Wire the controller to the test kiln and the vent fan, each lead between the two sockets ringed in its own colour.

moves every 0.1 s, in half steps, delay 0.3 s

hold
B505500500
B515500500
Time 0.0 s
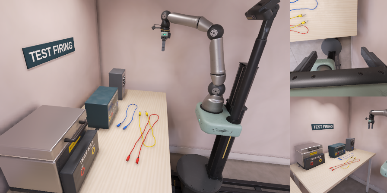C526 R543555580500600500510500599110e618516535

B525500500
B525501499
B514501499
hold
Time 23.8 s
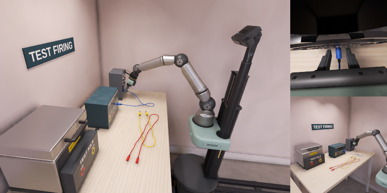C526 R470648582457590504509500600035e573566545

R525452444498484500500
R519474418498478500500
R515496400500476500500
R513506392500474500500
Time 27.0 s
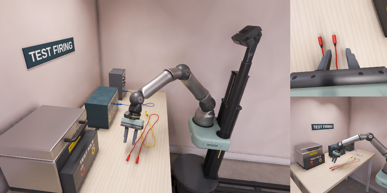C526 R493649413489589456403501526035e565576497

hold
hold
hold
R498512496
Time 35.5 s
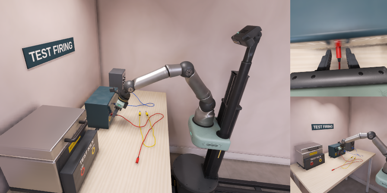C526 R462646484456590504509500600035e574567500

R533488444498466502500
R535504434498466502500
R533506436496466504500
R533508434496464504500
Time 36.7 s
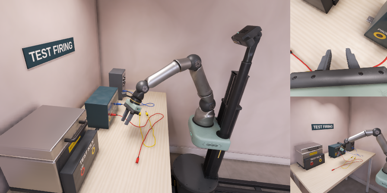C526 R484641448460586468441503580035e582559507

R533510434496464502500
R533510436496464504500
R535510434496464504500
R533512436496466504500
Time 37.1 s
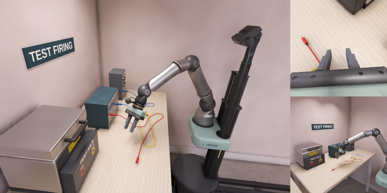C526 R491643434469584456421503561035e578561507

R533512434496466504500
R533514436498464504500
R531520438498466502500
R525524448498478502500
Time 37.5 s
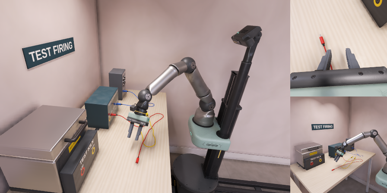C526 R498645419479582446407501538035e573566506

R518528466498490500500
R510518482498496500500
R502508494
hold
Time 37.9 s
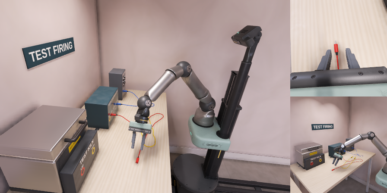C526 R504650406489581442402500518035e567571502

hold
R500514496
R498528492
R498538488502498500500
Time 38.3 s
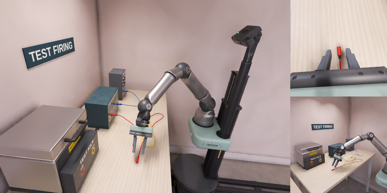C526 R505652405490581442401500517035e567572502

R498538488
R498532490
R498522496
R500510498
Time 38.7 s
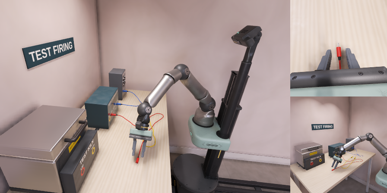C526 R504658403490581442401500516035e564575500

hold
hold
R500502500500500500465
hold
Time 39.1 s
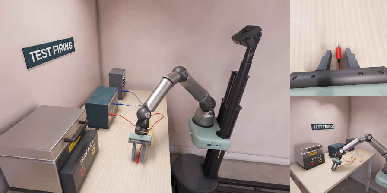C526 R504662402490581442401500516035e563577499

hold
hold
hold
hold
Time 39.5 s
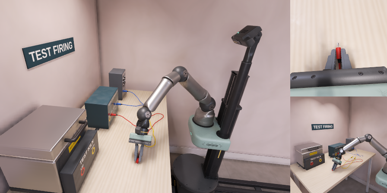C526 R504662402490581442401500516011e563577499

R498482498498502498500
R496464496496506496500
R492458492490516492500
R488466486484524488500
R482474482482528484500
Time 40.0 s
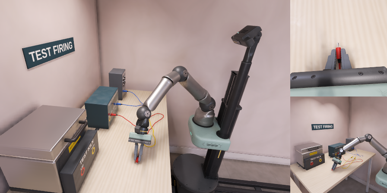C526 R504658402490580441402502518011e564576500

R478478478480528484500
R476484476480528484500
R474488474480530484500
R472490472482530484500
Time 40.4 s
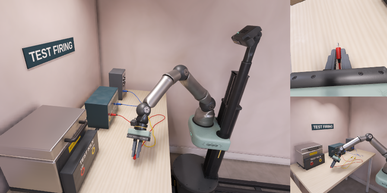C526 R500651398486573433408515536011e564575501

R472492472482528484500
R474496474480528486500
R474498472480528486500
R472500472482530484500
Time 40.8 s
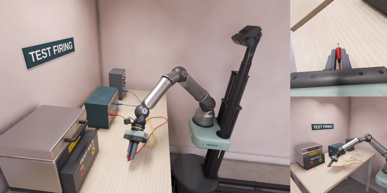C526 R494649392479565427421533552011e561578499

R472500472482530484500
R474496474480528486500
R472498474480528484500
R472500472482528484500
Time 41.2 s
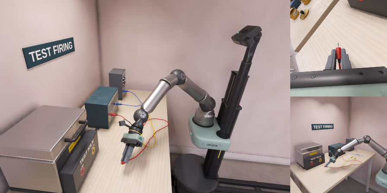C526 R488649386469557424439549562011e559582496

R474500472482530484500
R472498474482530484500
R470498476482528486500
R470500474480528486500
